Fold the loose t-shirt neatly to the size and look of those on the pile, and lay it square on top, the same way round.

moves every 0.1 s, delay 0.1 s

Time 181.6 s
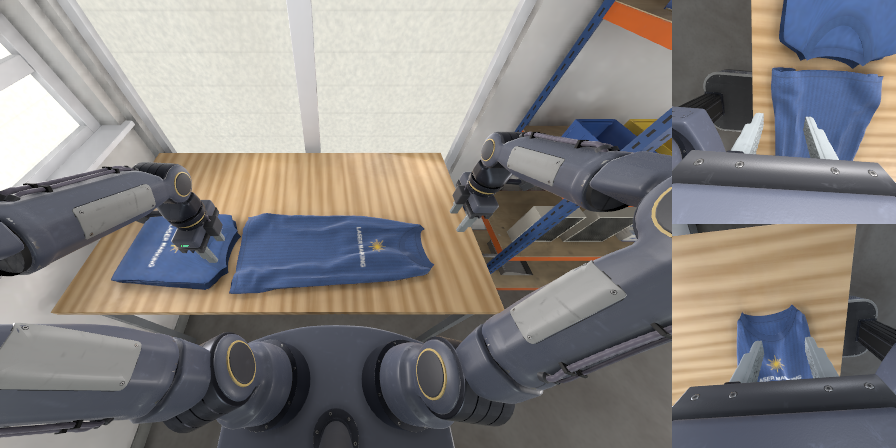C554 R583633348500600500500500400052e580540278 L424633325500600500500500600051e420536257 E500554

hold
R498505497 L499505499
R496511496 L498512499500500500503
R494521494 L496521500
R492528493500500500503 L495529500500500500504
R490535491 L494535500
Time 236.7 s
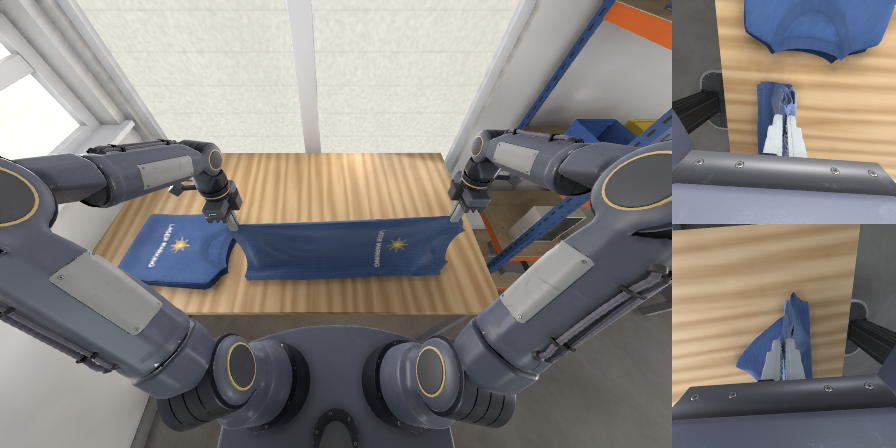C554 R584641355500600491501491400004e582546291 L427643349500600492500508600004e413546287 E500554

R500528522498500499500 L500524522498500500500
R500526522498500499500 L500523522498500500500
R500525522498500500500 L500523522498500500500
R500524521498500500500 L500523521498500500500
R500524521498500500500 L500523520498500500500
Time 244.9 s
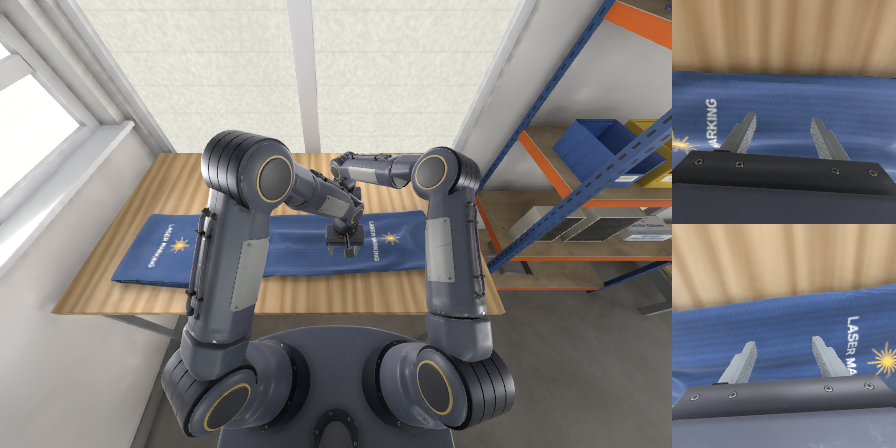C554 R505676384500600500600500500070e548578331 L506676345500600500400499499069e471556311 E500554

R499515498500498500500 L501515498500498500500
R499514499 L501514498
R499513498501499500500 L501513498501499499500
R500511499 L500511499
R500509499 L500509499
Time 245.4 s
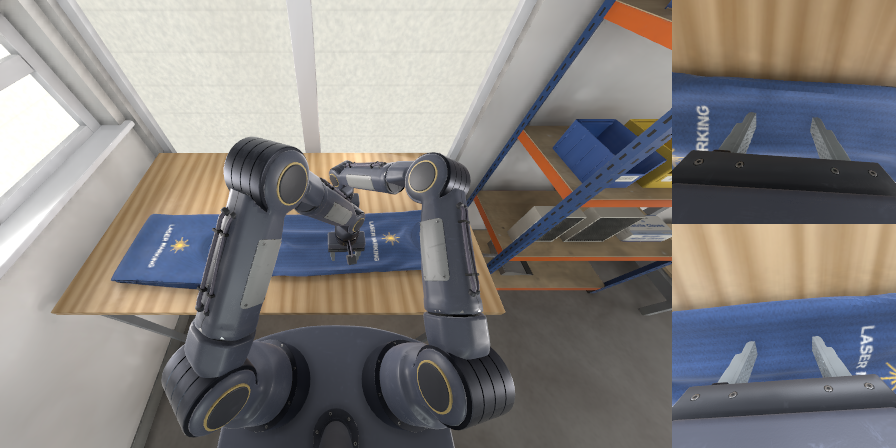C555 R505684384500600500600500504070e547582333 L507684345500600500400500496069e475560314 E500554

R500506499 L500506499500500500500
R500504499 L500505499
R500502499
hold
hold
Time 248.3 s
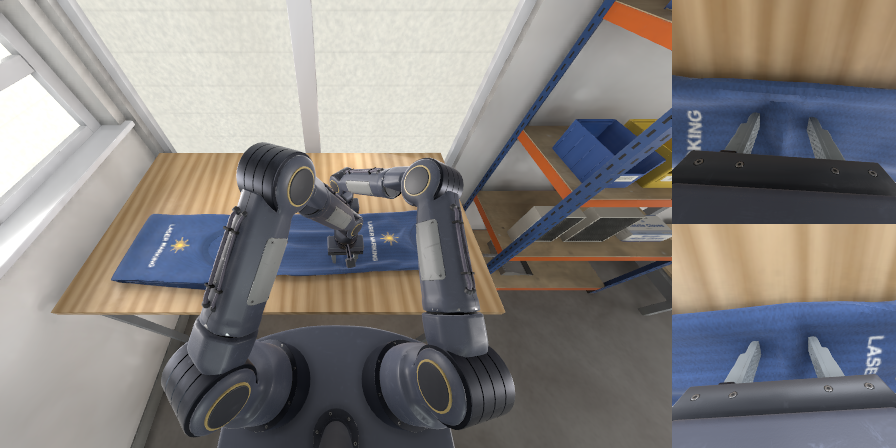C554 R505690384500600500600500505060e546587335 L506690346500600500400500495060e477564317 E500554

hold
L500502499
hold
R500503499500500500495 L500502499500500500495
L499503499
hold
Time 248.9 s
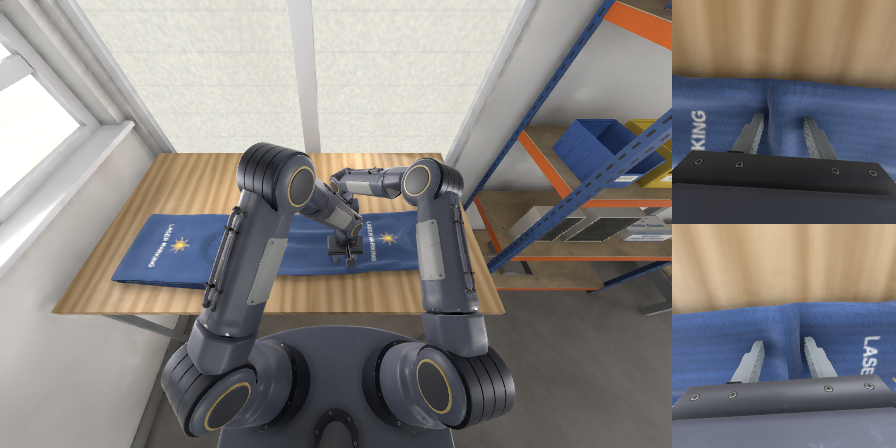C554 R505690384500600500600500505051e546586335 L506690346500600500400500495050e477565317 E500554

hold
R500503498500500500494 L500502499500500500494
hold
L500503499
hold
R500504498499500500495 L499503499500500500495
hold
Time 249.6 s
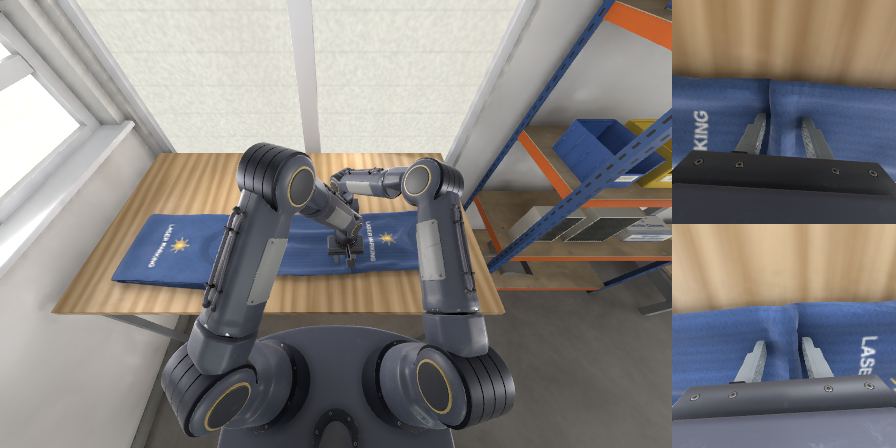C554 R505690384500600500600500505045e547586335 L507690346500600500400500495045e477565317 E500554

R500503499 L500502499
hold
R500503498500500500494 L500503499500500500494
hold
hold
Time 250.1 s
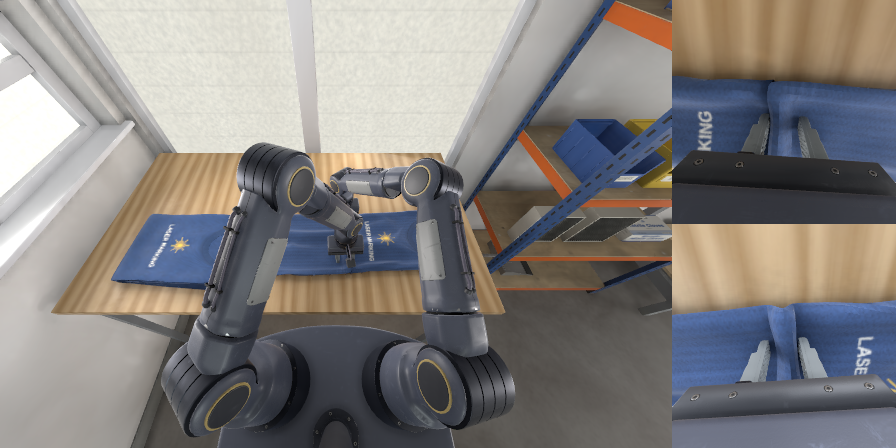C554 R505690385500600500600500505036e547587335 L507690346500600500400500495036e477565317 E500554

hold
R500503498500500500494 L499502499500500500494
hold
L499503499
hold
R500504498500500500494 L500503499500500500494
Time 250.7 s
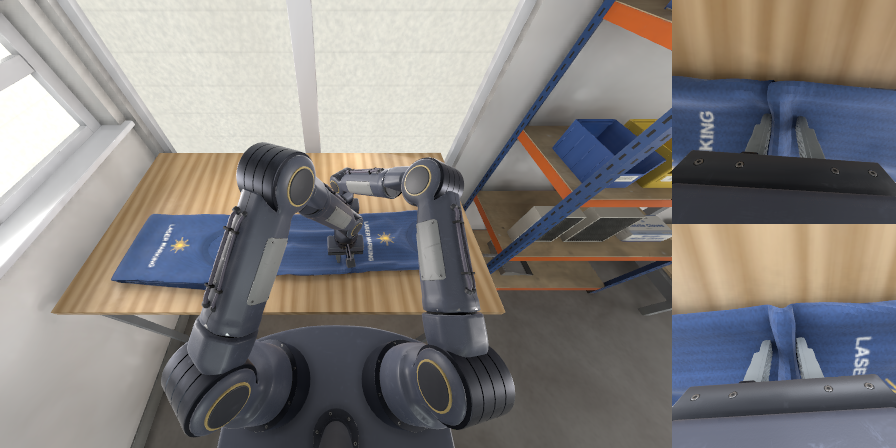C554 R505690384500600500600500505031e547586335 L506690346500600500400500495031e477565317 E500554

hold
R500503498
hold
R500503498499500500493 L500502499500500500493
hold
L500503499
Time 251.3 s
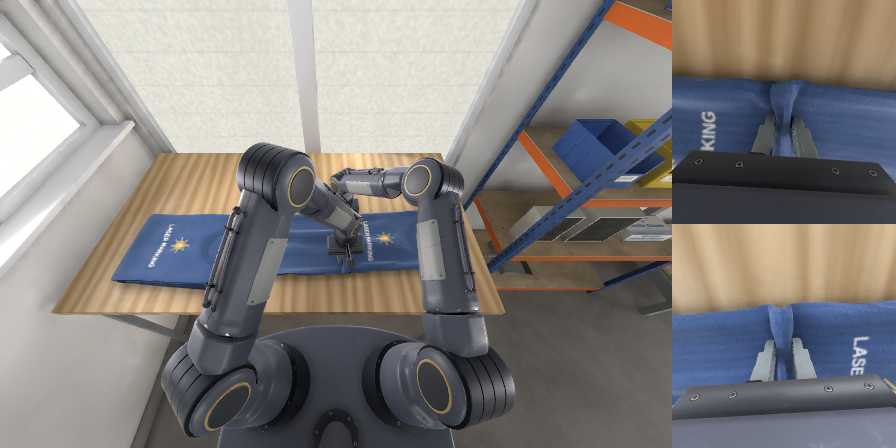C554 R505690384499600500600501505020e547586335 L506690346500600500400500495020e477565317 E500554

hold
R500504499500500499494 L500503499500500500494
hold
R500503498
hold
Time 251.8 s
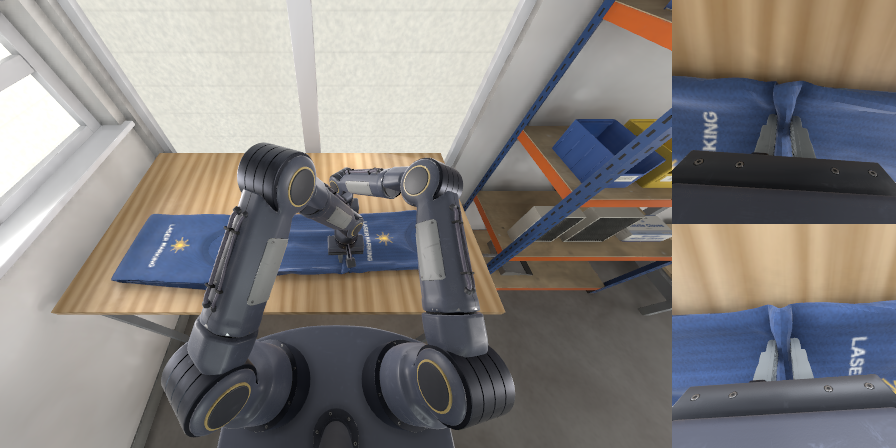C554 R505690385500600500600500504016e546587335 L507690346500600500400500495017e477565317 E500554

R500503499500500500494 L499502498500501500493
hold
L499503498
hold
R501503498500500500494 L499503499500500500494
R501503498500500500494 L499503499500500500494
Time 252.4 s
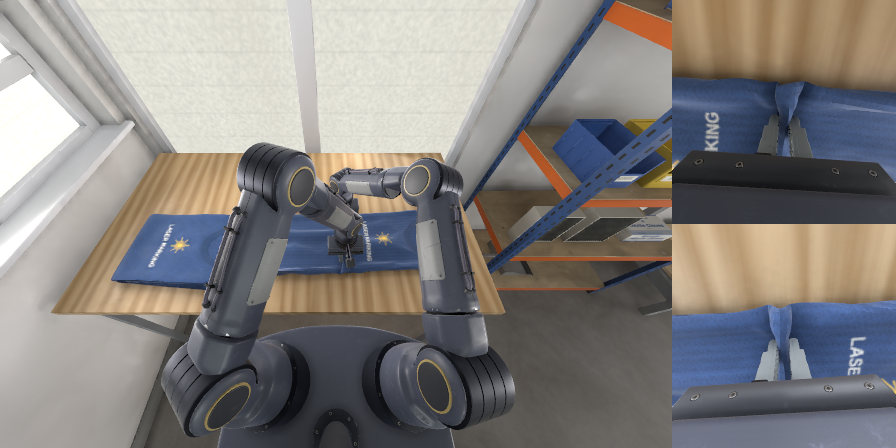C554 R505690384500600500600500504013e546586335 L507690346500600500400500496012e477564317 E500554

hold
hold
hold
hold
hold
hold
hold
hold
R500504499
hold
R500503498
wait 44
R500500499 L499501498499500501500
R500497499499500499500 L499498498
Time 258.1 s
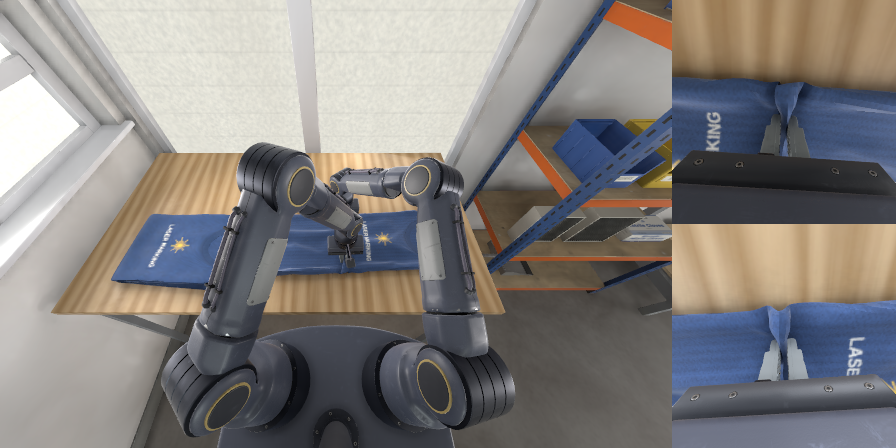C554 R505690384500600500600500505008e546586335 L507690346500600500400500496008e477564317 E500554

R500493499 L499494499
R499488499 L499489498
R499484499 L500485498
R500482499 L500482499
R500479500 L500479499
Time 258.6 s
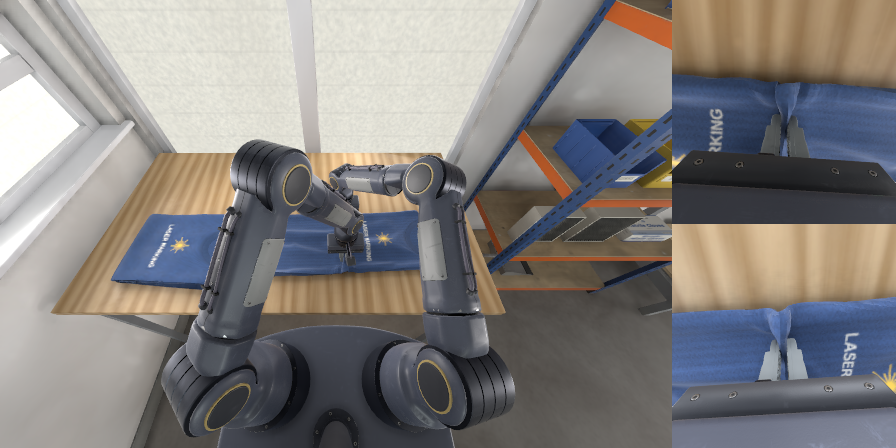C555 R505685384500600499600500505008e547584334 L506686346500600500400500496008e476562315 E500554

R500476500 L500476499
R500473499500501500500 L499473499500501500500
R500471499 L499471499
R500469499500502500500 L499470499500501500500
R500469500 L499470499500502500500
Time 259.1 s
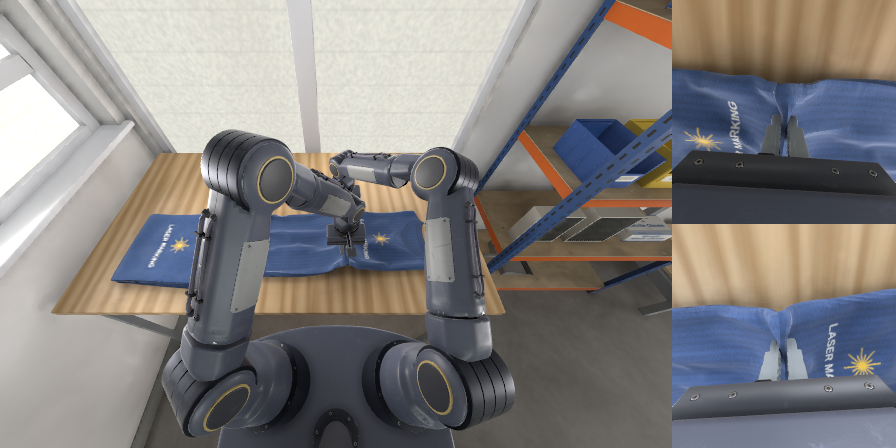C555 R505672384500600499600500504008e548577331 L506672345500600500400500496008e471554309 E500554

R501469500500502500500 L499469499
R501469499499502500500 L498469499501502500500
R501469499499503500500 L498469499501503500500
R501469499 L497469499500503500500
R501468499500503500500 L497469499500503501500
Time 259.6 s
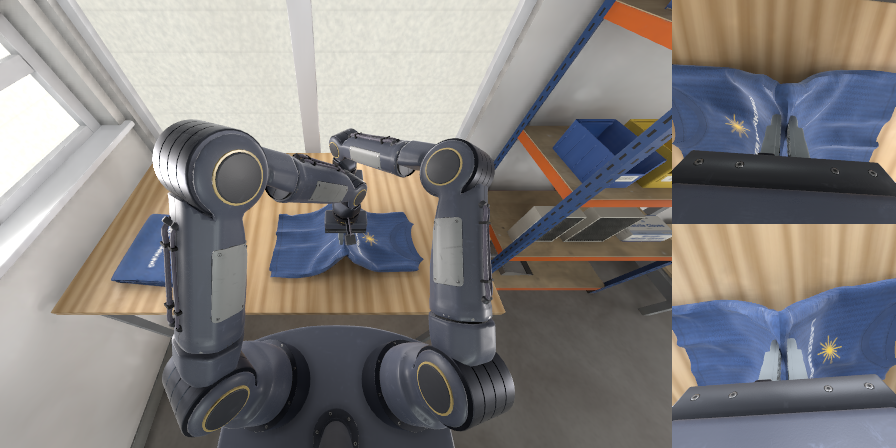C554 R505656385500600499600500500008e550570327 L505656345500600500400500500008e464547302 E500554

R500469499499503500500 L497469500500503501500
R501469499499503500500 L497469500501503500500
R501470499500503500500 L496470499501503500500
R501470499500503500500 L497470499500503500500
R501470499500503500500 L497470499500503500500
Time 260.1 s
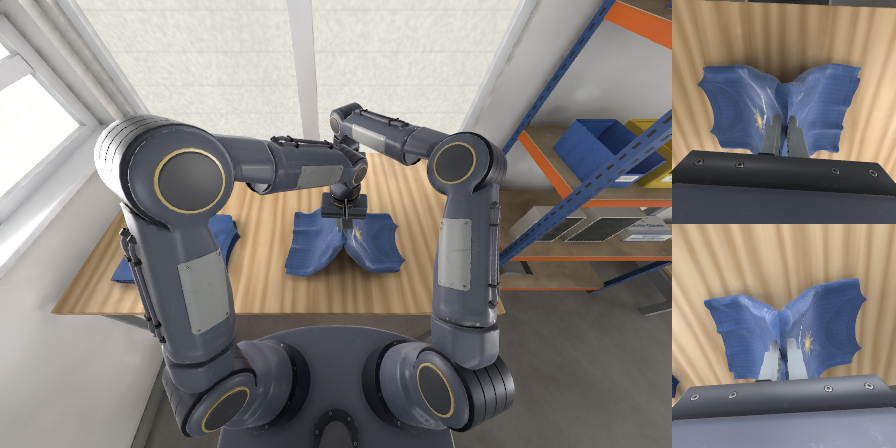C555 R506639385500600498600500494008e550564323 L504639346499600501400499506008e458541295 E500554

R501469499500504500500 L496470499500504500500
R501469499500504499500 L497469499500504500500
R500470499499503499500 L497469500500503500500
R500470498499503500500 L496470500500503500500
R500469498500504500500 L496469498500503500500
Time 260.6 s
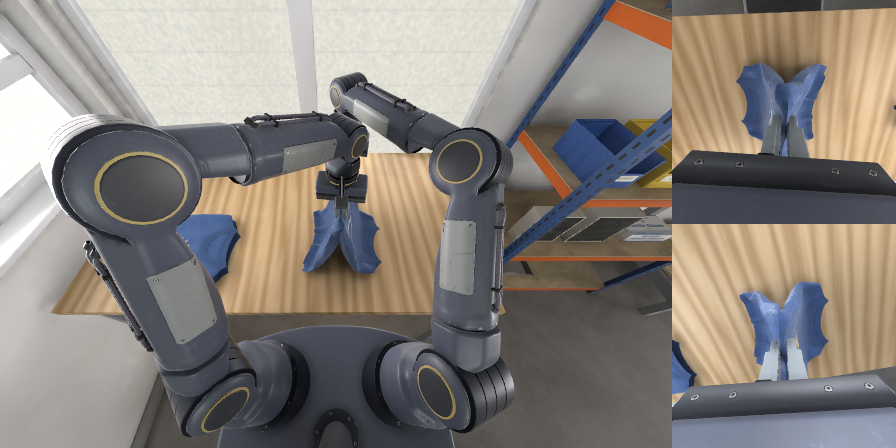C554 R506623385500600497599499488008e549561320 L502623346500600501401500512008e453538290 E500554

R500468497501504500500 L496469497500504500500
R500469496500504500500 L495469496500504500500
R500469495500504500500 L494469496500504500500
R499472495500503500500 L494471496500503500500
R498473494500502500500 L495473496500503500500
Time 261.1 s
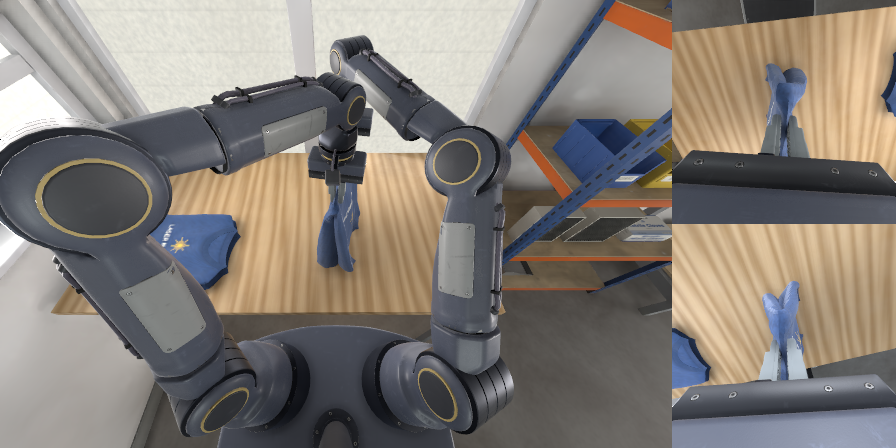C554 R507608384500600497598500481008e546558318 L500608345500600501402500518008e448537286 E500554

R498477494500502500500 L496477495
R498480494500502500500 L496480495500502501500
R498483494 L496483494
R498486495500501500500 L497486495500501500500
R498489495 L497489495
